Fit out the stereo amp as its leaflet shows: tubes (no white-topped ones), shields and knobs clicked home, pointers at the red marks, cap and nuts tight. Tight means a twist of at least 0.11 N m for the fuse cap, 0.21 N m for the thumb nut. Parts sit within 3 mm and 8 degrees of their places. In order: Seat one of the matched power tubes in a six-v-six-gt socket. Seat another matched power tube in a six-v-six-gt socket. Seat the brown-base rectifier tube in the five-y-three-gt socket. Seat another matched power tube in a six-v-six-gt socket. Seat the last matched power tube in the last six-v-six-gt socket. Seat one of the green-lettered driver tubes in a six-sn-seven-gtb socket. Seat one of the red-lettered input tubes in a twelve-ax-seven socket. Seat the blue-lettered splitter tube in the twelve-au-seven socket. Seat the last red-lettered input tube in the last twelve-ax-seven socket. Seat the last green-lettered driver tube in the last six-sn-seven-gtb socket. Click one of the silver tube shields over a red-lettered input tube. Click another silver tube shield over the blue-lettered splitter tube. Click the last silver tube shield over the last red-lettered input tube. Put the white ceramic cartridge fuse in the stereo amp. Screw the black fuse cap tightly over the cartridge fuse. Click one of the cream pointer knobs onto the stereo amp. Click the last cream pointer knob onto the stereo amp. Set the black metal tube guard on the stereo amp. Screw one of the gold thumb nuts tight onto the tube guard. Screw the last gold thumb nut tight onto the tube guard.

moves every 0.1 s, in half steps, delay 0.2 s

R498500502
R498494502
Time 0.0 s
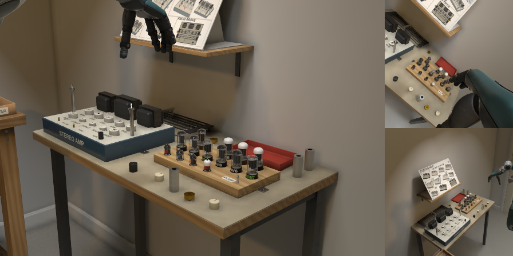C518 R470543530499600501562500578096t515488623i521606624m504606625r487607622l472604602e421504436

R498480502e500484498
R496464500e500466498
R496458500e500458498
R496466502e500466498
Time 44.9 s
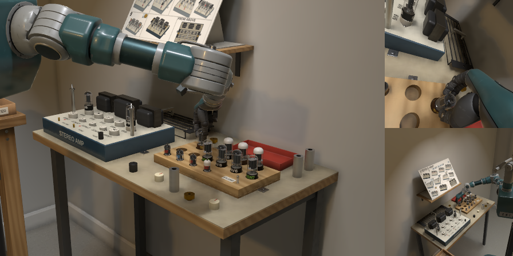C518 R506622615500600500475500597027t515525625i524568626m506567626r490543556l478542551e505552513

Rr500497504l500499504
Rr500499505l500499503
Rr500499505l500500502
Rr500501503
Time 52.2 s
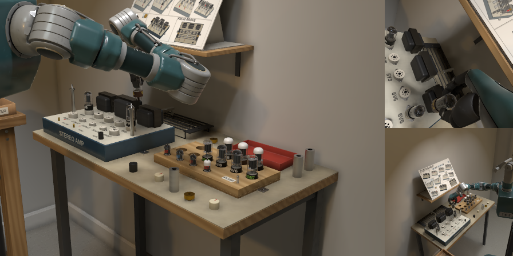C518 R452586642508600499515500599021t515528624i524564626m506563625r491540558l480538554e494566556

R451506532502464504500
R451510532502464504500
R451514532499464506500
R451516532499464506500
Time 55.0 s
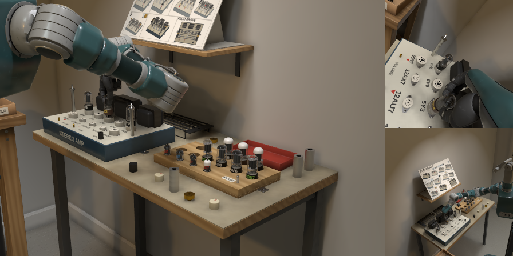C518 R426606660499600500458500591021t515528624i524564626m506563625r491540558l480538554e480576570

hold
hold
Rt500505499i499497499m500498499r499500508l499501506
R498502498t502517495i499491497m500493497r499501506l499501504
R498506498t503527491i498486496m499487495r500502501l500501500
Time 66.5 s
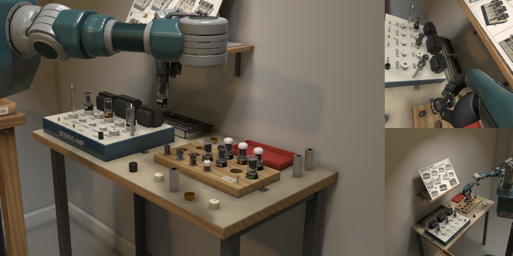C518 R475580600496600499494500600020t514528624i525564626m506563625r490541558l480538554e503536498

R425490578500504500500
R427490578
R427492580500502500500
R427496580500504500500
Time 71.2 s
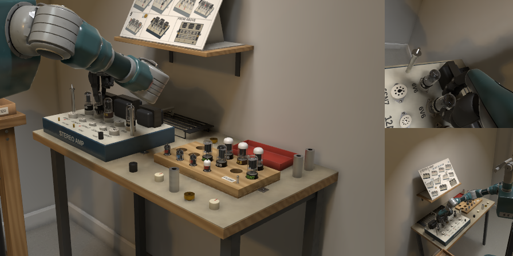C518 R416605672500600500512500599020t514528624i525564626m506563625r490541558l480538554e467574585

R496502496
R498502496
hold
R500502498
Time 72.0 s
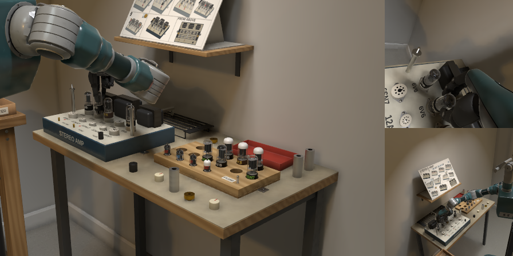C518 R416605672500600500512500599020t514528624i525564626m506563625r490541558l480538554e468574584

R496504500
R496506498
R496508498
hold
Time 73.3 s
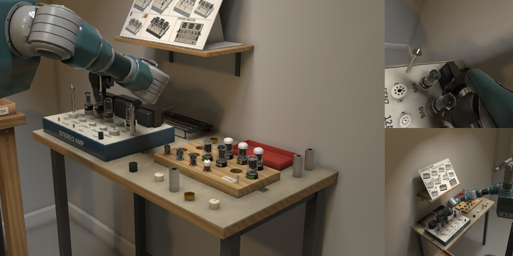C518 R416605672500600500510500599020t514528624i525564626m506563624r490541558l480538554e467574584

R497502494500488500500
R502502494500496500500
R502498496500512500500
R500498498500506500500e502494502
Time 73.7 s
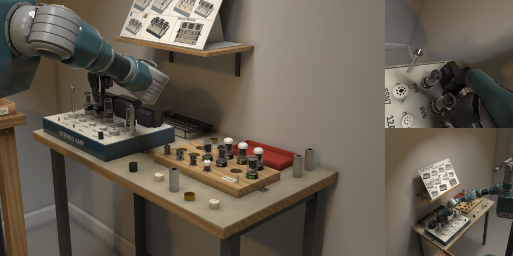C518 R415606672499600500510500599020t514528624i525564626m506563625r490541558l480538554e467574584

R500498500500492500500
R502498502
R500500502498502500500
R496500500
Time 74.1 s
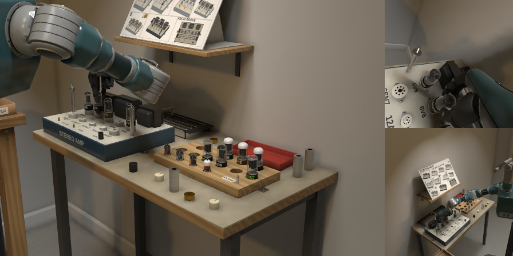C518 R416606672499600501511500599020t514528624i525564626m506563625r490541558l480538554e468574584

R494500498500502498500
R494502498
R496504498
hold
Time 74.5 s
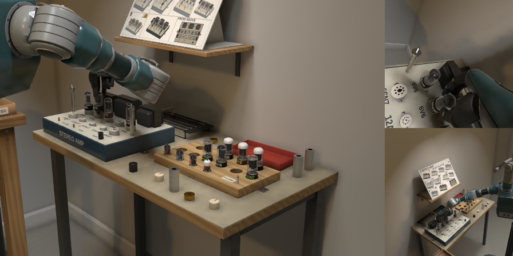C518 R416606672499600500512500599020t514528624i525564626m506563625r490541558l480538554e468573584

hold
hold
R498502498t502510498i498493498m500497499r500499507l499501505
R498506498t503519494i498488496m500493497r500500504l499502502
R496508500t504528490i497484495m500489496r499501500l500501500
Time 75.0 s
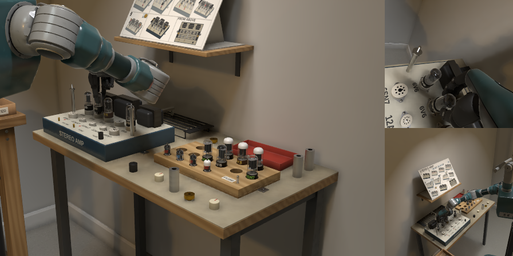C518 R416607672500600500512500599020t514528624i525564626m506563625r490541558l480538554e468574584

R496510500r500500497l501501497
R498510498r500500497
R498508498i497484494m500489495r500501497l500501498
R498512498t504530488i497482493m500487494r500501497l500500498
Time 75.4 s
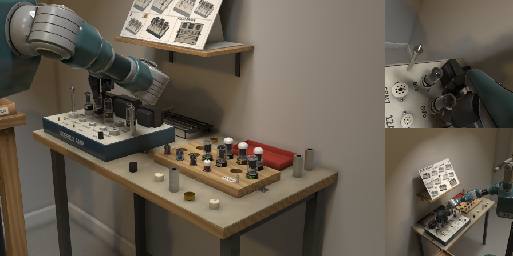C518 R416608672500600500512500599020t514529624i525564626m506563625r490541560l479539555e467575584

R498516498t504533486i496480492m500485493l500501498
R498518498t505537484i496479492m499484493r499501498l500501498
R498522498
R498524498l500501499
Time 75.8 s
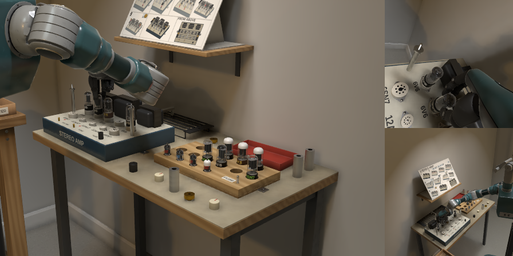C518 R416609672500600501512499599020t514529624i525564626m506563625r490542557l479540553e467575584

Rr500501499
hold
hold
R498512498t503519494i497490497m501492497
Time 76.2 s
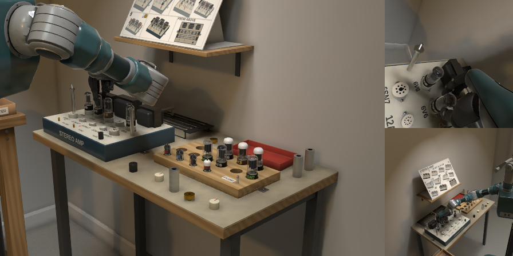C518 R416609672499600501512499599019t513529624i526563626m505562624r490543556l478542551e467575584

R498504498t500501500i500500501m500499500
R498502498t500499500i500501500m500501500
R498498496t500499500i500501500m499502500
R498476496t500499500i500502499m500502500
R501450494t500498500i500502500m500503500
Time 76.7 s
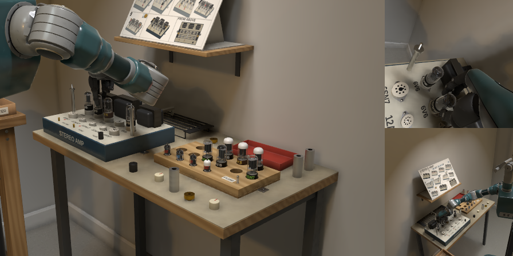C518 R416609672500600500512500599023t513527624i526565626m505564625r490543556l478542551e467575584

R516434481500498500500t501493500i499508499m501508500r500500503l501498502
R535434465500496500500t501492500i499510499m501509500r500499504l501498503
R557452445500496500500i498507499r500498507l501498506e562480457
R572476432500494500500t501498500i499502500m501503500r500499504e572488434
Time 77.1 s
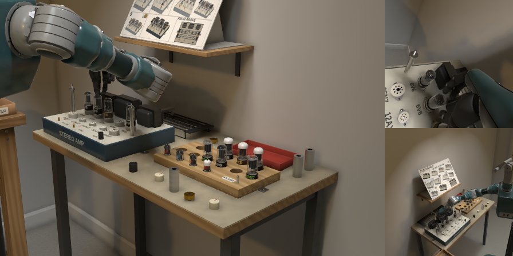C518 R418599669500600500511500599034t514522624i525571626m505570625r490543557l478541552e469572584

R579494424500494500500i499499500r500501503l500500503e571496418
R577502424500494500500r500500502l500500502e566496411
R575504424498494500500i500499500r500500502l500500502
R577504424498494500500
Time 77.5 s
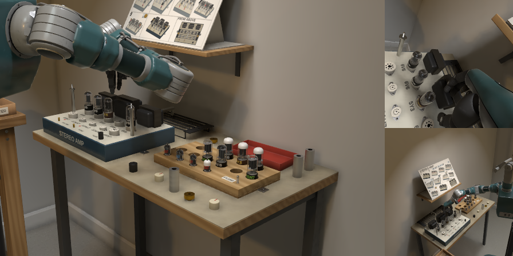C518 R435594655499600501507499600042t515519624i524576625m506575625r490542563l479539558e484570571

R577506424498494500500r500499501
R577506424500494498500r500499501
R577506424500494498500
R579508424498494500500r500499501
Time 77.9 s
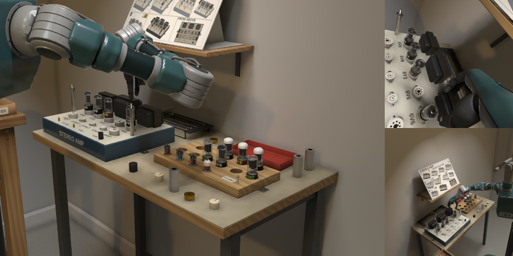C518 R452596639499600500503500600041t515519624i524575625m506575625r490541565l478539559e496567550

R578508426498494500500
R577508426500494500500
R575508426500494500500
R577508426500494500500
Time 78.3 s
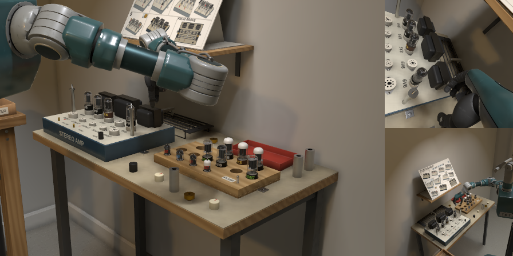C518 R470598623500600500499500600041t515519624i524575625m506575625r490540566l478539559e503559526

R578510426500494500500
R579510424500494498500
R577510424500494498500
R577512426500494500500
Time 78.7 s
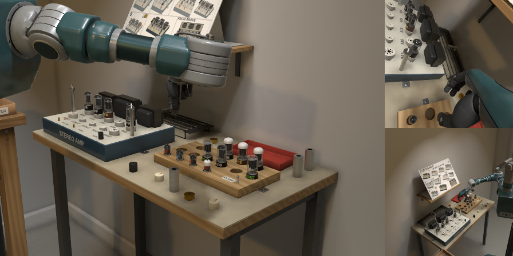C518 R487600607500600500494500600041t515519624i524575625m506575625r490540566l478539559e504545504

R578514426498494500500
R577516426498494500500
R574520428500494500500
R570524434500494500500
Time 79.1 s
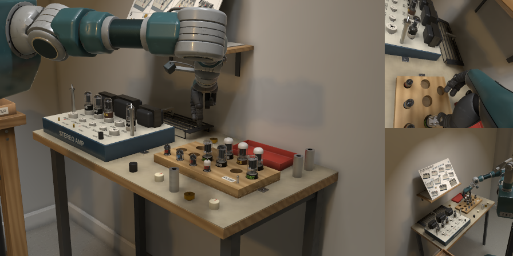C518 R505603591500600500490500599041t515519624i524575625m506575625r490540566l478539559e501529491

R550530450
R529532468
R511522485500498498500
hold
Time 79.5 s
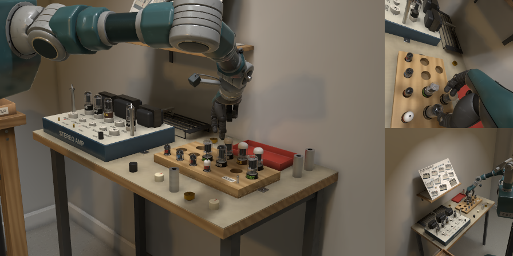C518 R519610579499600500487500599041t515519624i524575625m506575625r490540566l478539559e498523487

hold
hold
hold
hold
R496498502
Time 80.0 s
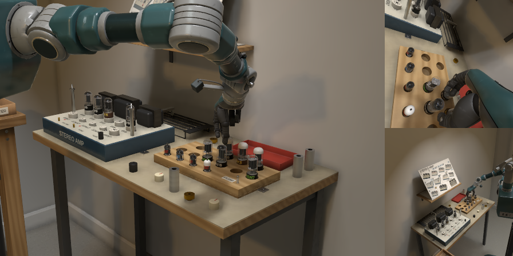C518 R520612578500600500486500599041t515519624i524575625m506575625r490540566l478539559e498524487

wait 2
R496498500
hold
R496502500
R496522500
R498544500
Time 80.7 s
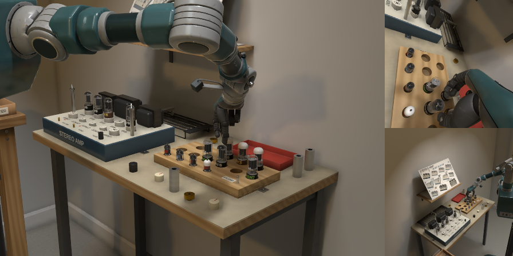C518 R520611578500600500486500599041t515519624i524575625m506575625r490540566l478539559e499524487

R498552500
R498546500
R496526500500500500500
hold
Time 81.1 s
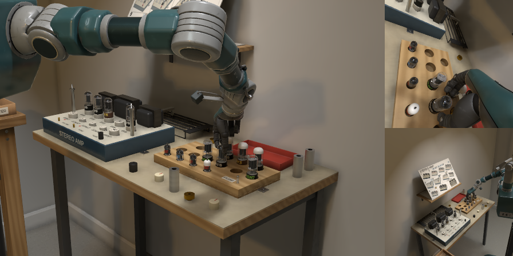C518 R520619578500600500486500599041t515519624i524575625m506575625r490540566l478539559e500528489

hold
R498498500
Rt500503500i500498500m500498500
Rt500505500i500495500m500496500
Rt500505500m500496500
